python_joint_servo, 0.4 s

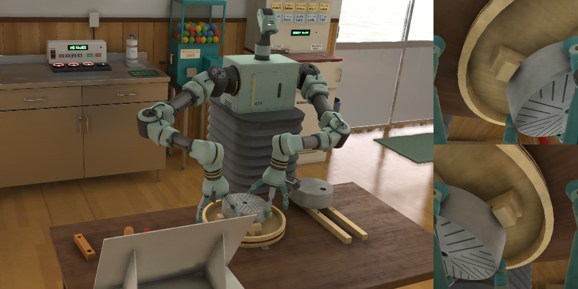R joints 54 64 -65 100 -124 92 -26, 448 -355 63, 1 22 -98, -86 -50 -12, 142, tips 0 -79 147, 71 41 147, -78 34 146. L joints 67 -5 -84 79 -143 99 22, 447 -165 64, 1 -19 -98, 86 -49 11, 142, tips 0 79 148, 71 -41 147, -77 -33 146. Torso joints 365. Base. Camera 1938 -1102 958, -84 40 -36, 41 91 7
right.servo_j([0.940, 1.119, -1.137, 1.753, -2.157, 1.609, -0.453])
right.gripper.move(0.142)
right.move_thumb(0.000, -0.079, 0.147)
right.move_index(0.071, 0.041, 0.147)
right.move_middle(-0.078, 0.034, 0.146)
left.servo_j([1.177, -0.089, -1.463, 1.381, -2.505, 1.725, 0.379])
left.gripper.move(0.142)
left.move_thumb(0.000, 0.079, 0.148)
left.move_index(0.071, -0.041, 0.147)
left.move_middle(-0.077, -0.033, 0.146)
torso.move(0.365)
base.move(0.000, 0.000, 0.000)

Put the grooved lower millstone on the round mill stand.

right.servo_j([0.943, 1.128, -1.138, 1.734, -2.143, 1.614, -0.476])
right.gripper.move(0.126)
right.move_thumb(0.000, -0.065, 0.152)
right.move_middle(-0.067, 0.004, 0.148)
left.servo_j([1.178, -0.070, -1.458, 1.405, -2.495, 1.732, 0.387])
left.gripper.move(0.129)
left.move_thumb(0.000, 0.066, 0.152)
left.move_middle(-0.069, -0.007, 0.147)
